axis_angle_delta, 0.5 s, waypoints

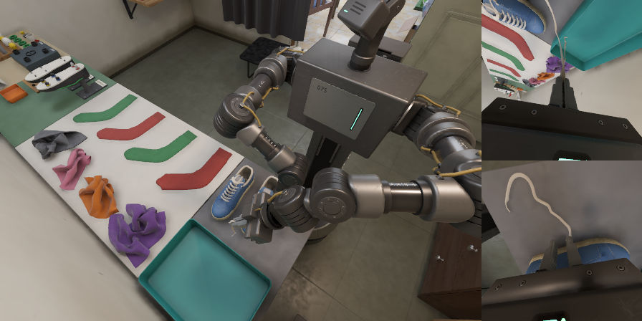R 424 25 68, 0 0 -100, 99 16 0, 18. L 634 -11 319, 32 -56 -77, 88 48 1, 1. Base. Camera 767 147 920, -41 -39 -83, -65 76 -4

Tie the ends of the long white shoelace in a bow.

right position: 1.8 0.5 -3.8
left position: 0.0 0.0 0.0; gripper: 0.0
base: 0.0 0.0 0.0
